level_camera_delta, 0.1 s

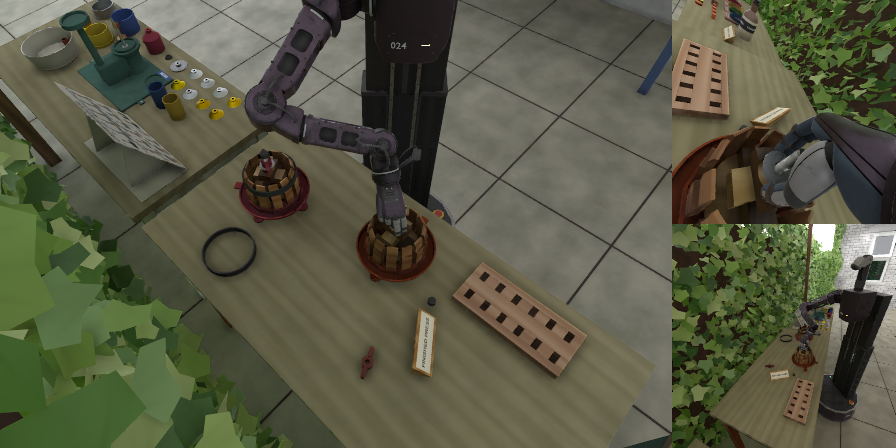R 91 905 590, 10 99 -2, 9 -3 -100, 34, tips 13 13 104, 20 60 105, 6 60 106, -9 36 47, -18 35 43. Base. Camera 1082, -5 83 55, 100 7 0

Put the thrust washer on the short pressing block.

R500501500500500500506t500496500i500504500m500504500r500499500l500500500 B500500500
